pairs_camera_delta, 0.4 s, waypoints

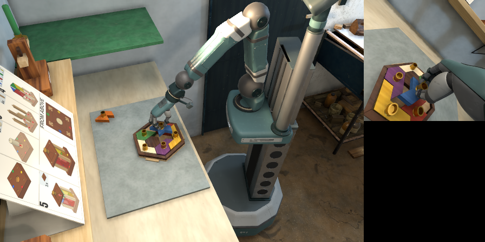R -89 18 1294, 1 69 72, -94 25 -23, 15, tips 16 33 124, 23 62 125, 6 64 126. Base. Camera 1058, -1 -69 -72

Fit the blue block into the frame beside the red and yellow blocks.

position x=+3 y=+2 z=+1 rotation rx=+0.1 ry=+0.0 rz=+0.0 grip=-14 thumb thumb_x=-1 thumb_y=+11 thumb_z=-3 index index_x=+0 index_y=-6 index_z=-2 middle middle_x=+0 middle_y=-7 middle_z=-2 | base forward=+1 left=+0 turn_left=+0.0
